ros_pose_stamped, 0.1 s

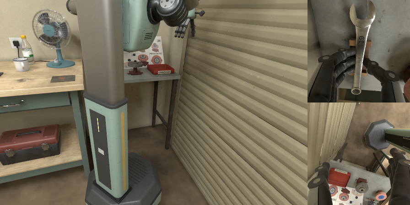R 384 -175 1216, -1 0 -100, -99 16 1, 126, tips 0 -75 145, 23 74 147, 0 74 147, -23 74 147. L 414 636 875, 2 4 -100, -59 -81 -4, 14, tips 0 17 145, 23 -15 146, 0 -14 146, -23 -14 146. Base. Camera -644 -625 1326, 75 47 -46, 56 -83 6
right_pose: {position: {x: 0.3838, y: -0.1750, z: 1.2159}, orientation: {x: 0.646, y: -0.763, z: -0.005, w: 0.005}}
right_gripper: {position: 0.1261}
right_thumb: {thumb_x: 0.0000, thumb_y: -0.0753, thumb_z: 0.1451}
right_index: {index_x: 0.0230, index_y: 0.0736, index_z: 0.1467}
right_middle: {middle_x: 0.0000, middle_y: 0.0736, middle_z: 0.1467}
right_ring: {ring_x: -0.0230, ring_y: 0.0737, ring_z: 0.1467}
left_pose: {position: {x: 0.4140, y: 0.6362, z: 0.8755}, orientation: {x: -0.950, y: 0.312, z: -0.002, w: 0.021}}
left_gripper: {position: 0.0139}
left_thumb: {thumb_x: 0.0000, thumb_y: 0.0172, thumb_z: 0.1446}
left_index: {index_x: 0.0230, index_y: -0.0145, index_z: 0.1458}
left_middle: {middle_x: 0.0000, middle_y: -0.0144, middle_z: 0.1458}
left_ring: {ring_x: -0.0230, ring_y: -0.0142, ring_z: 0.1461}
base: {forward: 0.0000, left: 0.0000, turn_left: 0.000}

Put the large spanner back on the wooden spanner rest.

right_pose: {position: {x: 0.3838, y: -0.1748, z: 1.2159}, orientation: {x: 0.646, y: -0.763, z: -0.005, w: 0.004}}
right_ring: {ring_x: -0.0230, ring_y: 0.0736, ring_z: 0.1468}
left_pose: {position: {x: 0.4140, y: 0.6362, z: 0.8755}, orientation: {x: -0.950, y: 0.312, z: -0.003, w: 0.021}}
left_gripper: {position: 0.0156}
left_thumb: {thumb_x: 0.0000, thumb_y: 0.0178, thumb_z: 0.1446}
left_index: {index_x: 0.0230, index_y: -0.0152, index_z: 0.1460}
left_middle: {middle_x: 0.0000, middle_y: -0.0150, middle_z: 0.1458}
left_ring: {ring_x: -0.0230, ring_y: -0.0147, ring_z: 0.1461}
base: {forward: 0.0002, left: 0.0000, turn_left: 0.000}
